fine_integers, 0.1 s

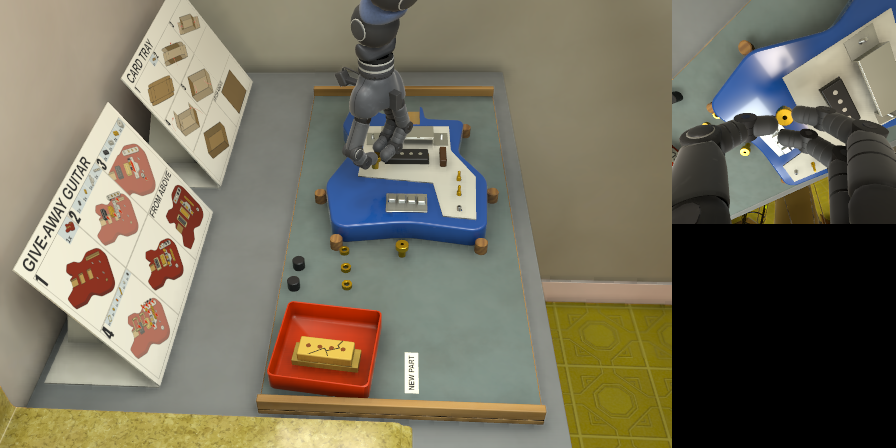R 825 -242 117, -1 1 -100, -38 -92 0, 6, tips 0 -18 159, 15 18 161, -15 3 158. Base. Camera 490 762 911, 29 -68 -67, -93 -35 -5
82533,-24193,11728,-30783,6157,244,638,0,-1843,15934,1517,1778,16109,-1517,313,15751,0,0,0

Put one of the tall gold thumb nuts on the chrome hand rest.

83901,-28761,11765,-31273,2895,169,0,0,-1220,15606,1517,1018,15725,-1517,374,15779,0,-9,0
